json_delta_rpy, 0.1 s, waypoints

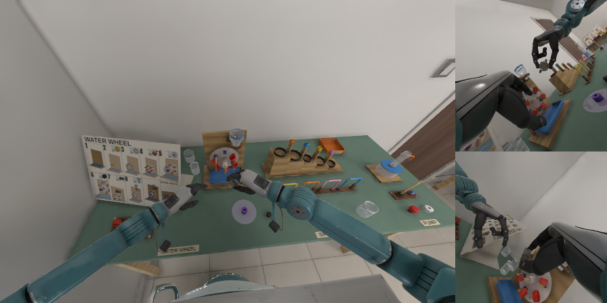R 412 -54 982, 45 54 -71, 45 55 70, 13, tips 15 26 125, 16 65 126, 7 44 63. L 411 67 923, 46 -55 -70, -45 54 -71, 37, tips 15 -11 125, 15 -82 125, 7 -44 74. Base. Head -6 46. Camera 122 -5 1446, 69 -7 -72, -10 -99 0

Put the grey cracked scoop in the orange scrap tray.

{"right": {"position": {"x": -0.1, "y": -3.2, "z": -1.0}, "rotation": {"roll": 0.5, "pitch": 0.0, "yaw": -0.4}, "grip": 0.00, "thumb": {"thumb_x": 1.1, "thumb_y": 16.8, "thumb_z": -4.2}, "index": {"index_x": 2.4, "index_y": -17.4, "index_z": -5.3}, "middle": {"middle_x": 0.0, "middle_y": 0.1, "middle_z": 0.0}}, "left": {"position": {"x": 1.3, "y": -3.0, "z": -1.1}, "rotation": {"roll": 0.2, "pitch": 0.0, "yaw": 0.0}, "thumb": {"thumb_x": 0.0, "thumb_y": -0.1, "thumb_z": 0.0}, "index": {"index_x": 0.0, "index_y": 0.2, "index_z": 0.0}, "middle": {"middle_x": 0.0, "middle_y": -0.1, "middle_z": -0.6}}, "base": {"forward": 8.3, "left": -55.6, "turn_left": 3.8}, "head": {"pan": -0.2, "tilt": 0.1}}
